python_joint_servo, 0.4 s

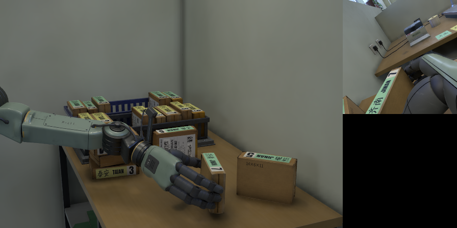R joints 30 -2 83 -71 -33 155, 543 -379 72, 85 -36 -38, -39 -92 0, 115, tips 20 -25 141, 27 130 145, 5 126 150, -16 126 145. Torso joints 678. Base. Camera -22 -1221 521, 46 84 -27, 88 -48 -1
arm.servo_j([0.525, -0.027, 1.444, -1.241, -0.569, 2.699])
arm.gripper.move(0.115)
arm.move_thumb(0.020, -0.025, 0.141)
arm.move_index(0.027, 0.130, 0.145)
arm.move_middle(0.005, 0.126, 0.150)
arm.move_ring(-0.016, 0.126, 0.145)
torso.move(0.678)
base.move(0.000, 0.000, 0.000)

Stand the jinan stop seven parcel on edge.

arm.servo_j([0.516, -0.014, 1.379, -1.350, -0.578, 2.816])
arm.move_thumb(0.018, -0.019, 0.143)
arm.move_index(0.027, 0.124, 0.148)
arm.move_middle(0.006, 0.119, 0.151)
arm.move_ring(-0.016, 0.121, 0.146)
